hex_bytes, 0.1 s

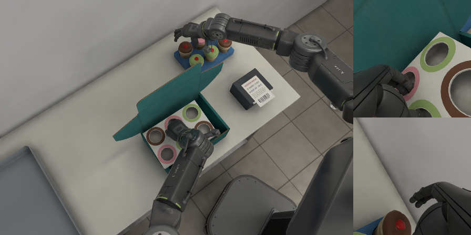R 42 1023 675, -12 99 6, -89 -14 43, 70, tips 13 -2 104, 20 80 106, 5 81 105, -9 34 55, -18 32 50. L 16 987 288, 0 100 0, 59 0 -80, 17, tips 12 -24 104, 20 -53 105, 5 -53 105, -8 -34 53, -18 -33 48. Base. Camera 1139, 0 94 33, 100 -1 0

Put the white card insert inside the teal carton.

7FA7FE80180080080022E80080080080080080080080080080080080080080080083D7F7813800800800CDF8117FA801800800800800800800800800800800800800800800800
